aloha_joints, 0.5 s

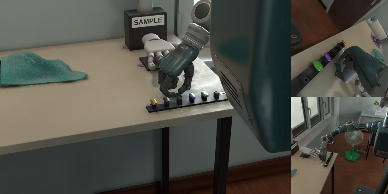R joints 77 18 -101 65 122 -57 -84, 559 52 4, 9 2 -100, -41 91 -2, 3, tips 17 33 107, 18 60 108, 6 43 74, -10 40 66, -22 39 60. Torso joints 640. Base. Camera -444 301 534, 88 -15 -46, -17 -98 -2
[1.352, 0.321, -1.762, 1.134, 2.132, -0.994, -1.467, 0.03, 0.017, 0.033, 0.107, 0.018, 0.060, 0.108, 0.006, 0.043, 0.074, -0.010, 0.040, 0.066, -0.022, 0.039, 0.060, 0.640, 0.000, 0.000, 0.000]

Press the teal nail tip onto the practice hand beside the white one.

[1.346, 0.320, -1.762, 1.134, 2.129, -0.990, -1.468, 0.01, 0.017, 0.035, 0.106, 0.018, 0.059, 0.108, 0.006, 0.043, 0.075, -0.010, 0.040, 0.066, -0.021, 0.039, 0.060, 0.640, 0.000, 0.000, 0.000]
